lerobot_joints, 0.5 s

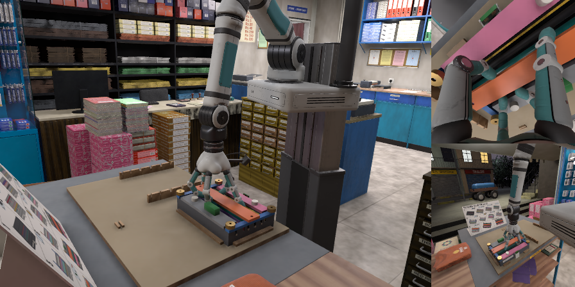R joints -33 48 119 11 12 3, 412 241 61, 0 4 -100, 94 34 2, 47, tips 0 -32 133, 95 -32 143, 18 26 133, -18 25 132, -92 -30 143. Torso joints 886. Base. Camera 689 1080 485, -30 -91 -27, -95 31 2
{"j1.pos": -33.0, "j2.pos": 48.4, "j3.pos": 118.7, "j4.pos": 10.5, "j5.pos": 11.6, "j6.pos": 2.5, "grip.pos": 30, "thumb_x.pos": 0.0, "thumb_y.pos": -32.0, "thumb_z.pos": 133.1, "index_x.pos": 94.7, "index_y.pos": -32.1, "index_z.pos": 143.1, "middle_x.pos": 18.0, "middle_y.pos": 25.6, "middle_z.pos": 132.6, "ring_x.pos": -18.4, "ring_y.pos": 25.3, "ring_z.pos": 132.3, "little_x.pos": -92.0, "little_y.pos": -29.9, "little_z.pos": 143.2, "t1.pos": 885.7, "forward.pos": 0.0, "left.pos": 0.0, "turn_left.pos": 0.0}

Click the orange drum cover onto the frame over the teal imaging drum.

{"j1.pos": -33.0, "j2.pos": 47.0, "j3.pos": 119.3, "j4.pos": 9.3, "j5.pos": 12.3, "j6.pos": 3.8, "grip.pos": 32, "thumb_x.pos": 0.0, "thumb_y.pos": -32.2, "thumb_z.pos": 134.7, "index_x.pos": 101.8, "index_y.pos": -33.4, "index_z.pos": 138.5, "middle_x.pos": 19.4, "middle_y.pos": 27.2, "middle_z.pos": 134.2, "ring_x.pos": -19.8, "ring_y.pos": 26.7, "ring_z.pos": 134.0, "little_x.pos": -94.3, "little_y.pos": -29.9, "little_z.pos": 142.7, "t1.pos": 885.7, "forward.pos": 0.0, "left.pos": 0.0, "turn_left.pos": 0.0}
